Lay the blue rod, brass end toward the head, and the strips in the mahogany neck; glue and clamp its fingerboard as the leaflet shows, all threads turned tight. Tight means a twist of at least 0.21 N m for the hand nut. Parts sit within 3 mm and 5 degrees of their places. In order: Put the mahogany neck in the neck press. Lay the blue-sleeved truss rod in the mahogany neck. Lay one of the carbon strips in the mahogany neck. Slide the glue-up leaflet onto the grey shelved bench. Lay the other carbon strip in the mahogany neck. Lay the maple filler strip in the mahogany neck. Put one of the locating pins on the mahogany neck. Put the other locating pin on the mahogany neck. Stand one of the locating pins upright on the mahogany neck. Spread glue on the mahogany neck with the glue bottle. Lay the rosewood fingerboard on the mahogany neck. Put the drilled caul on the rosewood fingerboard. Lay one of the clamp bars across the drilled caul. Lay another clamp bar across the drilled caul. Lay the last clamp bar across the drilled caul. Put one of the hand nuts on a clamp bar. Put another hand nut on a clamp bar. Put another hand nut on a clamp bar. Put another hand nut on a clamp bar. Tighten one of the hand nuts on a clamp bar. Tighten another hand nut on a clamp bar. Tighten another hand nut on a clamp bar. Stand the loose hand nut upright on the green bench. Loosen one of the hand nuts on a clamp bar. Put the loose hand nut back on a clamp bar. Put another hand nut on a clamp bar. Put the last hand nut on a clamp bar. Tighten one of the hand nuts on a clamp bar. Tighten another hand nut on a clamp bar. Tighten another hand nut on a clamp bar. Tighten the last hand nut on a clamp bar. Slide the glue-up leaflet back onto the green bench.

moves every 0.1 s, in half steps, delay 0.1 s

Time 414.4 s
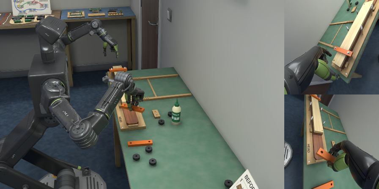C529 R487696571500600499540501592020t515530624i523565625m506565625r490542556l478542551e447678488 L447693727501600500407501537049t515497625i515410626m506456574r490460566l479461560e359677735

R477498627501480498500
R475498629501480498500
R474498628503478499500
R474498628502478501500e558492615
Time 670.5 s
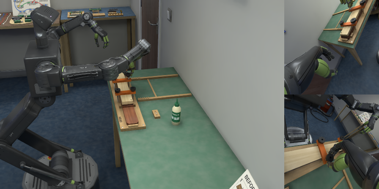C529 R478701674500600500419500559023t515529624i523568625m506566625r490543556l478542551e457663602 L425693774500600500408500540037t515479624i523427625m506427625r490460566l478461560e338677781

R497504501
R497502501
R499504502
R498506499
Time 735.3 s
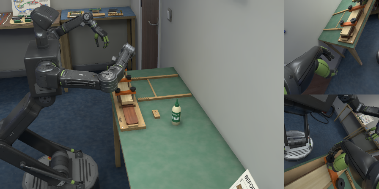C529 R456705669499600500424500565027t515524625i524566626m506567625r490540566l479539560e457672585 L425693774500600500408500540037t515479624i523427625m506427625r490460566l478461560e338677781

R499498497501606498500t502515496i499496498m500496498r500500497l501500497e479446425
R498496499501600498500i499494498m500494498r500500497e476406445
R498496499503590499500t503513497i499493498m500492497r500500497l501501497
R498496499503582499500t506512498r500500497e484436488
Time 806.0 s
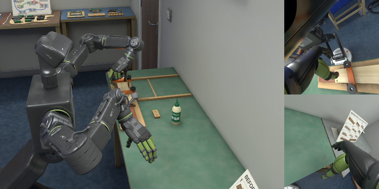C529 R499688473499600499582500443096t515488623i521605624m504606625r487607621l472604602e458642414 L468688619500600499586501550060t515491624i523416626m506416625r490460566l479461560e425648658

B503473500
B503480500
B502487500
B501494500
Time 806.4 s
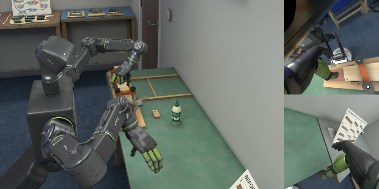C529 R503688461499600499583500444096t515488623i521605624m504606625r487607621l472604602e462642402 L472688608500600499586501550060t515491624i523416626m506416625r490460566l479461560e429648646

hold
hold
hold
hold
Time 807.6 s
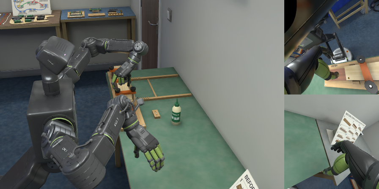C529 R506684458502600498584497446076t515502624i521591625m504596625r487595621l472596606e461644399 L473688607500600499586501550060t515491624i523416626m506416625r490460566l479461560e430648644

R556456419496470481500t500513500i500488500m500488500r500488500l500480503
R570456419494470480500t500512500i500488500m500488500r500488500
R583458425494472480500t500510500i500489500m500488500r500488500l500488500
R594460434494472480500t500507500i500495500m500489500r500490500l500496500
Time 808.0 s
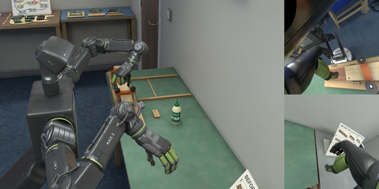C529 R518675442514599498593486465047t515517624i521577625m504581625r487580621l472578609e450659390 L472688606500600499586501550060t515491624i523416626m506416625r490460566l479461560e429648644

R599460440496474481500t500502500i500496500m500495500r500495500l500497500
R604464447496476483500t500499500i500499500m499500500r500498500
R607466454496476483500t500504499i500495499m500499500r500499500
R609468458496478483500t499500500i500499500m500499500e525464513
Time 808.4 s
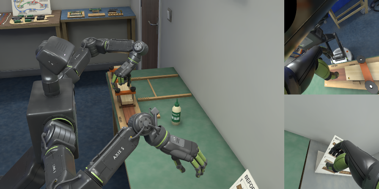C529 R540667428527596499595474484033t515523625i521570626m504572625r487571621l472573609e450662390 L473688607500600499586501550060t515491624i523416626m506416625r490460566l479461560e429648644

R612470462496480483500t500505499i500497499m500498499
R610468465496482483500t500499500i500501500m500499500
R606472470497484486500m500499500
R591474475498486489500t500499501i500502501
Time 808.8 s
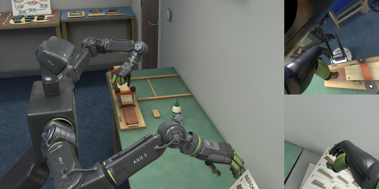C529 R564661420536593501593464500028t515526624i521567625m504570625r487570621l472572609e457653394 L473688607500600499586501550060t515491624i523416626m506416625r490460566l479461560e429648644

R574480480498488489500
R550484489499492490500
R528488497499494494500
R513492501
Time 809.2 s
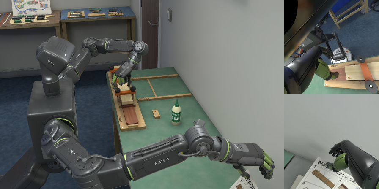C529 R581657415542591504590458508030t515525625i521569626m504570625r487570621l472572609e467648401 L473688607500600499586501550060t515491624i523416626m506416625r490460566l479461560e429648644

R503496502501500498500
hold
hold
hold
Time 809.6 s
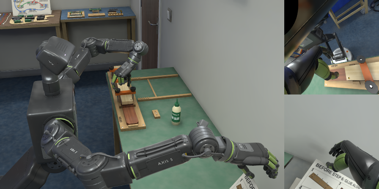C529 R583656415543590504590457509030t515525625i521569626m504570625r487570621l472572609e469648402 L473688607500600499586501550060t515491624i523416626m506416625r490460566l479461560e429648644

R498496503
R497496505
hold
hold
hold
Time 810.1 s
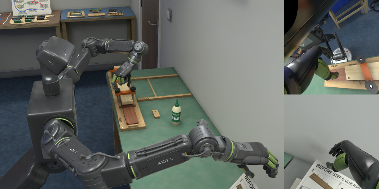C529 R583656415543590504590457509030t515525625i521569626m504570625r487570621l472572609e469648402 L473688607500600499586501550060t515491624i523416626m506416625r490460566l479461560e429648644

R494506491
R488516481
R484528469
R483534459
R483534456
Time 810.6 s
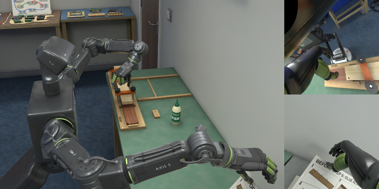C529 R582660411543590504590457509030t515525625i521569626m504570625r487570621l472572609e467650400 L473688607500600499586501550060t515491624i523416626m506416625r490460566l479461560e429648644

R485528460
R490520468e488504493
R492516476e492500495
R494506487e495506497
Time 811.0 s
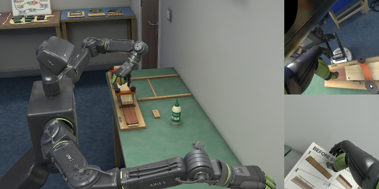C529 R579667402543590505590457509030t515525625i521569626m504570625r487570621l472572609e464654397 L473688606500600499586501550060t515491624i523416626m506416625r490460566l479461560e429648644

hold
hold
Rt500507500i500493500m500495501r500494500
Rt500512500i500488500m500489501r500488500
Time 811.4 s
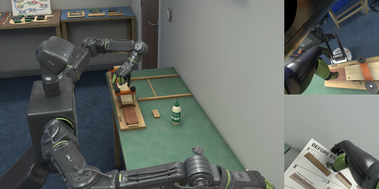C529 R579668400543590505590456509030t515525625i521569626m504570625r487570621l472572609e463655397 L473688606500600499586501550060t515491624i523416626m506416625r490460566l479461560e429648645

Rt500506500i500493500m500489500
Rt500500499i500499499r500498500
R497500501t501510497i499492498m500499499r500498499
Rt502520494i499488497m500499498r500497499l500499500
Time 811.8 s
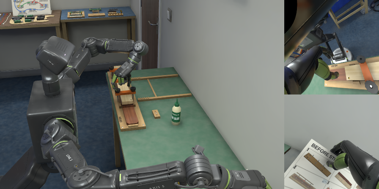C529 R579668400543590504590457509017t515529625i521564626m504558626r487562622l472572609e463655397 L473688607500600499586501550060t515491624i523416626m506416625r490460566l479461560e429648644

Rt503528490i499483495m500497497r501496499
Rt503530488i499481493m500495497r501495498l500498500
Rt503527489
Rt503526490i499483494
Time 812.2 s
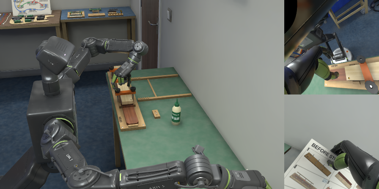C529 R579668400542590504590457509012t515533624i521563626m504558624r487562622l472572609e464654397 L473688607500600499586501550060t515491624i523416626m506416625r490460566l479461560e429648644

Rt503525490m501496498
Ri500485495l501498500
Rr500496499
R497500501t503524491m500497499l500498500
R496500510
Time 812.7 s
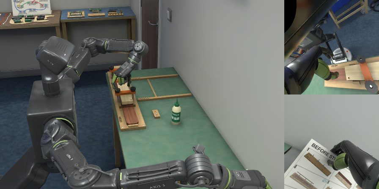C529 R579668400542591504590458509012t515533624i521562625m505558624r487562622l473571609e464654397 L473688607500600499586501550060t515491624i523416626m506416625r490460566l479461560e430648644

R495500518500502496500
R492500535500506496500
R487500554499508497500t504523492i499486496r501495498
R484500575499508497500
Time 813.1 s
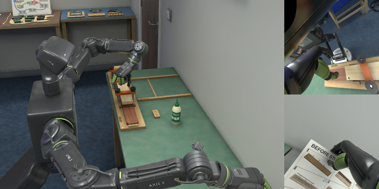C529 R578668404542591503590458507011t514533624i521561625m504558624r487563622l472572610e463654397 L473688606500600499586501550060t515491624i523416626m506416625r490460566l479461560e430648644

R483500591500508496500i499488496l500498500
R481500601t507523492i499490497e496492500
R479500608t508522492i499491497m500497498e501488503
R478500609500500496500t509521493i499492498l500498499e507488507
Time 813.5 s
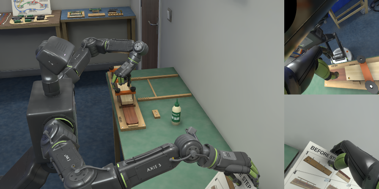C529 R574668421541591501591459504011t511532624i521560625m504558625r487565623l472573610e462653396 L473688606500600499586501550060t515491624i523416626m506416625r490460566l479461560e430648644

R479502608m500498499l500498500e512486510
R478500607500498496500i500489497l500498500e516480515
R477500608t507521492i500488496
R478500609500498496500m500497498l500498500
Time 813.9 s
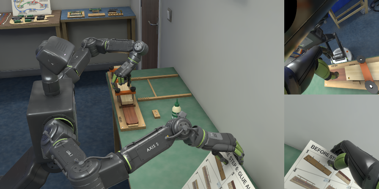C529 R570668444541591501591459505012t513533624i521561626m504559625r487564622l472573609e465649399 L473688607500600499586501550060t515491624i523416626m506416625r490460566l479461560e430648644

R478500609
R478500609t508522492i499490497
R478500607503498495500t509523492r500492497e535468541
R477502608t510524491i499490497m500496498e536464548
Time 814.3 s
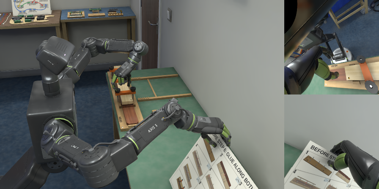C529 R565668466541591502591459507012t512533624i522560625m504558624r488565623l472573609e472643406 L473688607500600499586501550060t515491624i523416626m506416625r490460566l479461560e430648644

R477500608500500496500
R477500608500500496500r501492497
R479500608500498496500e541470566
R479500608e538470571
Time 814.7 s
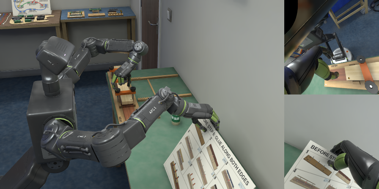C529 R561668488541591503591459508012t513533624i521561625m504558624r487564622l472573609e480636417 L473688607500600499586501550060t515491624i523416626m506416625r490460566l479461560e429648644

R478502607e536472577
R477502608500500496500e533476582
R477500608502498494500t511524492l499498500e531480586
R478500602e527484585
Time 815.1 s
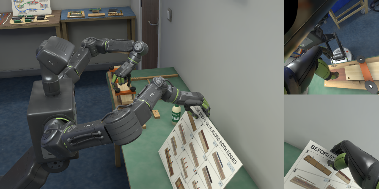C529 R556668511541591503591459510012t513533624i521561625m504558624r488564622l472573609e487629434 L473688607500600499586501550060t515491624i523416626m506416625r490460566l479461560e429648644

R479502593502500497500e521488582
R483502579502500497500e516492572
R487502562t511522492i499490497m500497499r500492497l500497500e510496559
R490502541502500494500
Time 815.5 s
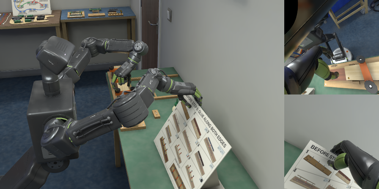C529 R552668530540591504591459512011t513533624i521561625m504558624r488564622l472573609e491626450 L473688607500600499586501550060t515491624i523416626m506416625r490460566l479461560e429648644

R494502525t509516495i499493498m500498499r500494498l500498500
R497500512t503506499i500497500m500499500r500498499l500499500
Rt500499500i500501500m500501500r501501500l500502500
R497502501t500497500i500502500m500503500r501503500l500504500
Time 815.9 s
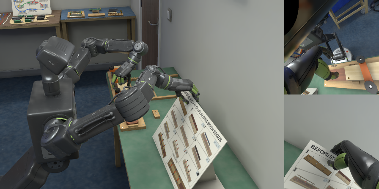C529 R551668537541591504590459512012t513533624i521562626m504559625r487564622l472572610e492626456 L472688607500600499586501550060t515491624i523416626m506416625r490460566l479461560e429648644

Rt500495500i500504500m500505500r501505500l500505500
Rt502491500i500508499m500509500r500505499l500508500
Rt503491500i500507499r500506499l500502500
Rt503494500i500503500r500501499l500497500
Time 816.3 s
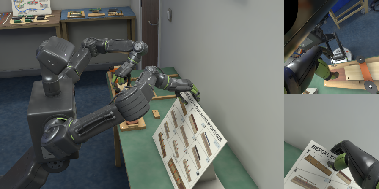C529 R551669537542591504590457512023t513527624i521567626m504564625r488569622l472578610e492626456 L473688607500600499586501550060t515491624i523416626m506416625r490460566l479461560e429648644

Rt501500500r500499500l500493500
Rl500494500
Ri500499500
hold
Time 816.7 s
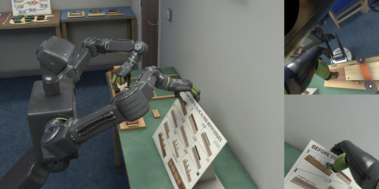C529 R551669537543590504590457512031t515523624i521570626m504569625r488570622l472574610e492626456 L473688607500600499586501550060t515491624i523416626m506416625r490460566l479461560e429648645

Rl501497499
Rl501497499
Rl501497499
R499498494
Rl500497500
R499500494
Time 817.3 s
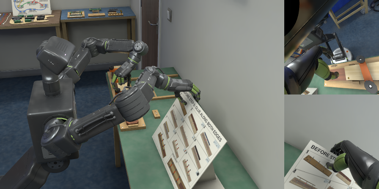C529 R551669537543590504590457512030t515524624i521570626m504569625r488570622l473572609e492626456 L473688607500600499586501550060t515491624i523416626m506416625r490460566l479461560e429648645

hold
hold
R502488497l499498501
R507476500
R515456502
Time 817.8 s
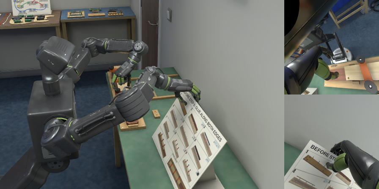C529 R551668537543590504590457512030t515524624i521570626m504569625r488570622l473571609e492626455 L473688607500600499586501550060t515491624i523416626m506416625r490460566l479461560e429648645

R519446503l500501500
R517452503
R512464500e494488510
R504470498
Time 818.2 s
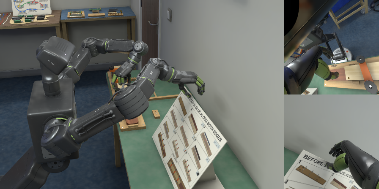C529 R555659538542590504590457511030t515524624i521569626m504569625r488570622l473571610e491625457 L473688607500600499586501550060t515491624i523416626m506416625r490460566l479461560e429648644

R497468493t500495500i500506500m500507501r500506500l500507500
R484464476500500507500t500486500i500515500m500515501r500512500l500516500
R471462453499500513500m500514500r500512500
R453472425498500522500t500491500r500509500
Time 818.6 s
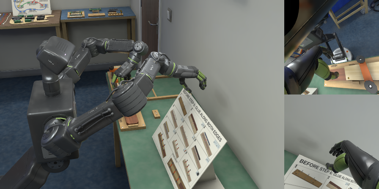C529 R554652536541591504591459512042t515519625i521576626m504576626r488576622l472579610e489622456 L473688607500600499586501550060t515491624i523416626m506416625r490460566l479461560e429648645

R438488404497500531500
R432496393495500535500e470500417
R431500392496500533500e465502417
R428500393496500528500
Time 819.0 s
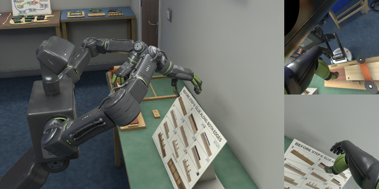C529 R542649517522598502597478512060t515510625i521584626m504584625r488585622l473587610e483621440 L473688607500600499586501550060t515491624i523416626m506416625r490460566l479461560e429648645

R428498393496500526500
R428498393497500519500
R426500392498500515500
R426500392e442538416
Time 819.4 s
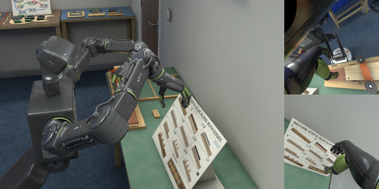C529 R527649495504600500599496513060t515509625i521584626m504584625r488585622l473587610e475625421 L473688607500600499586501550060t515491624i523416626m506416625r490460566l479461560e429648645

R426500392498500506500e437544420
R426514396
R432532405
R451560429
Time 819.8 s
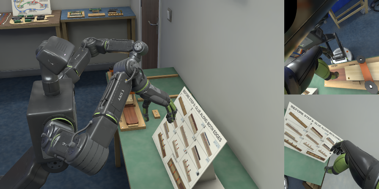C529 R511651472500600500599500513060t515509625i521584626m504584625r488585622l473587610e462636403 L472688607500600499586501550060t515491624i523416626m506416625r490460566l479461560e429648644

R468584454
R483598478
R495602492
R498596499
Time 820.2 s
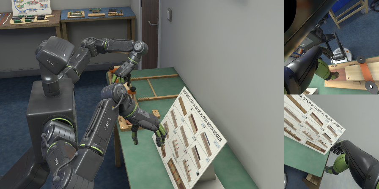C529 R504667460500600499599500513060t515509625i521584626m504584625r488585622l473587610e454653393 L472688607500600499586501550060t515491624i523416626m506416625r490460566l479461560e429648644

R497584501
R497560501
R497536501
R497514501
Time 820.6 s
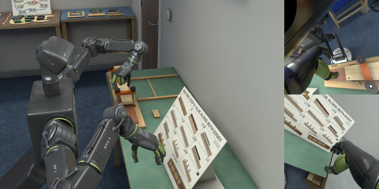C529 R504686460499600499599501513060t515509625i521584626m504584625r488585622l473587610e450662390 L473688607500600499586501550060t515491624i523416626m506416625r490460566l479461560e429648644

hold
R500498500
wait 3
R499498502
R501498503
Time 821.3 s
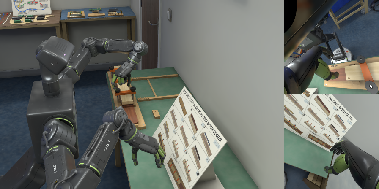C529 R504688460499600499599501513060t515509625i521584626m504584625r488585622l473587610e450663390 L473688607500600499586501550060t515491624i523416626m506416625r490460566l479461560e430648644

hold
hold
hold
hold
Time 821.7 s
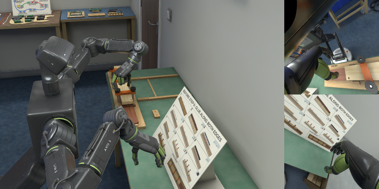C529 R504688460499600499599501513060t515509625i521584626m504584625r488585622l473587610e450663390 L473688607500600499586501550060t515491624i523416626m506416625r490460566l479461560e430648644

hold
hold
hold
hold
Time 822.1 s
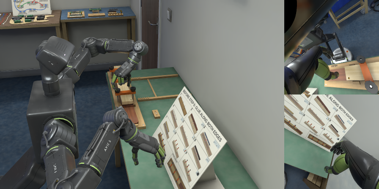C529 R504688460499600499599501513060t515509625i521584626m504584625r488585622l473587610e450663390 L473688607500600499586501550060t515491624i523416626m506416625r490460566l479461560e430648644

hold
hold
hold
hold
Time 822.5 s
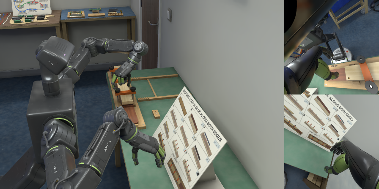C529 R504688460499600499599501513060t515509625i521584626m504584625r488585622l473587610e450663390 L473688607500600499586501550060t515491624i523416626m506416625r490460566l479461560e430648644

done
